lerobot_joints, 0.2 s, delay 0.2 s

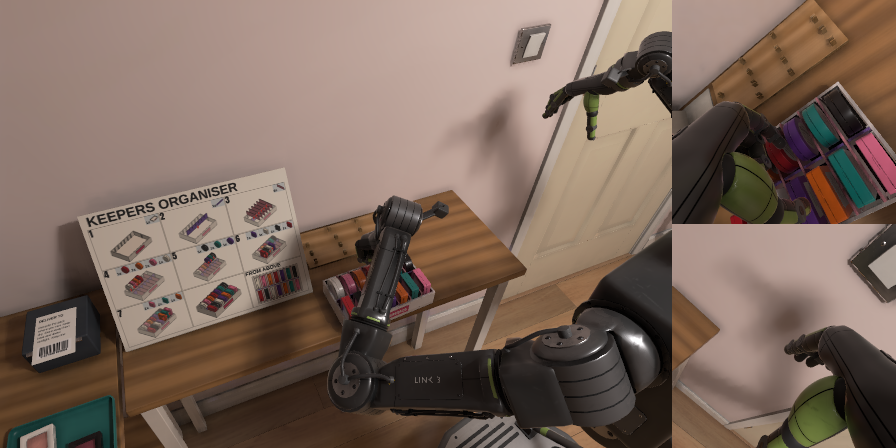R joints 72 65 -33 114 -107 102 -144, 450 -333 1077, 0 0 -100, 100 0 0, 96, tips 15 -12 123, 21 106 124, 4 106 125, -13 107 122, -28 104 102. L joints 47 37 -39 113 46 -103 40, 461 180 866, -24 4 -97, -96 12 24, 37, tips 15 -11 124, 15 -83 125, 7 -43 74, -10 -40 66, -21 -39 59. Torso joints 354. Base. Camera -24 613 1621, 61 -39 -69, -54 -84 -1
{"right_j1.pos": 71.8, "right_j2.pos": 64.6, "right_j3.pos": -32.8, "right_j4.pos": 113.7, "right_j5.pos": -107.3, "right_j6.pos": 102.3, "right_j7.pos": -143.9, "right_grip.pos": 100, "right_thumb_x.pos": 14.9, "right_thumb_y.pos": -11.9, "right_thumb_z.pos": 123.1, "right_index_x.pos": 21.1, "right_index_y.pos": 105.6, "right_index_z.pos": 124.2, "right_middle_x.pos": 3.9, "right_middle_y.pos": 106.2, "right_middle_z.pos": 125.3, "right_ring_x.pos": -12.6, "right_ring_y.pos": 106.7, "right_ring_z.pos": 121.6, "right_little_x.pos": -28.2, "right_little_y.pos": 104.3, "right_little_z.pos": 102.2, "left_j1.pos": 46.7, "left_j2.pos": 36.7, "left_j3.pos": -39.2, "left_j4.pos": 113.2, "left_j5.pos": 46.4, "left_j6.pos": -103.2, "left_j7.pos": 40.0, "left_grip.pos": 39, "left_thumb_x.pos": 14.9, "left_thumb_y.pos": -11.0, "left_thumb_z.pos": 124.4, "left_index_x.pos": 14.8, "left_index_y.pos": -82.5, "left_index_z.pos": 125.5, "left_middle_x.pos": 6.5, "left_middle_y.pos": -43.5, "left_middle_z.pos": 74.0, "left_ring_x.pos": -9.9, "left_ring_y.pos": -40.3, "left_ring_z.pos": 65.6, "left_little_x.pos": -21.5, "left_little_y.pos": -39.1, "left_little_z.pos": 59.0, "t1.pos": 353.9, "forward.pos": 0.0, "left.pos": 0.0, "turn_left.pos": 0.0}

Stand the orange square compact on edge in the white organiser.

{"right_j1.pos": 71.8, "right_j2.pos": 64.6, "right_j3.pos": -32.8, "right_j4.pos": 113.7, "right_j5.pos": -107.3, "right_j6.pos": 102.3, "right_j7.pos": -143.9, "right_grip.pos": 100, "right_thumb_x.pos": 14.9, "right_thumb_y.pos": -11.9, "right_thumb_z.pos": 123.1, "right_index_x.pos": 21.1, "right_index_y.pos": 105.6, "right_index_z.pos": 124.2, "right_middle_x.pos": 3.9, "right_middle_y.pos": 106.2, "right_middle_z.pos": 125.3, "right_ring_x.pos": -12.6, "right_ring_y.pos": 106.7, "right_ring_z.pos": 121.6, "right_little_x.pos": -28.2, "right_little_y.pos": 104.3, "right_little_z.pos": 102.2, "left_j1.pos": 47.4, "left_j2.pos": 36.4, "left_j3.pos": -39.0, "left_j4.pos": 113.3, "left_j5.pos": 46.9, "left_j6.pos": -104.1, "left_j7.pos": 40.2, "left_grip.pos": 38, "left_thumb_x.pos": 14.8, "left_thumb_y.pos": -11.2, "left_thumb_z.pos": 124.4, "left_index_x.pos": 14.6, "left_index_y.pos": -82.4, "left_index_z.pos": 125.5, "left_middle_x.pos": 6.6, "left_middle_y.pos": -43.6, "left_middle_z.pos": 73.8, "left_ring_x.pos": -9.9, "left_ring_y.pos": -40.2, "left_ring_z.pos": 65.8, "left_little_x.pos": -21.4, "left_little_y.pos": -39.2, "left_little_z.pos": 58.7, "t1.pos": 353.9, "forward.pos": 0.0, "left.pos": -0.1, "turn_left.pos": 0.0}
